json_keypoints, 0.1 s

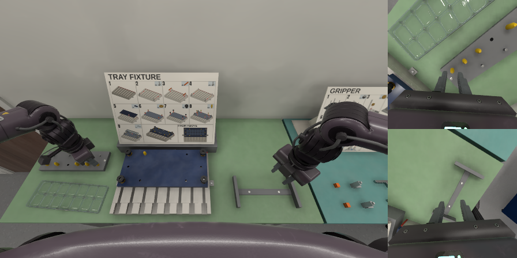R 320 -300 136, 0 0 -100, -86 -52 0, 38. L 408 420 64, -1 0 -100, 71 71 -1, 25. Base. Head 0 54. Camera 128 1 677, 59 0 -81, 0 -100 0
{"right": {"points": [319.9, -300.2, 256.1, 344.8, -284.9, 136.1, 294.8, -315.0, 136.1]}, "left": {"points": [409.2, 420.6, 184.1, 424.6, 436.5, 64.0, 392.4, 404.4, 64.3]}, "base": [0.0, 0.0, 0.000], "head": [0.000, 0.943]}

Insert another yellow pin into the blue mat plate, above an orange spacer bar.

{"left": {"points": [409.2, 419.8, 172.4, 424.5, 435.7, 52.3, 392.3, 403.6, 52.6]}}
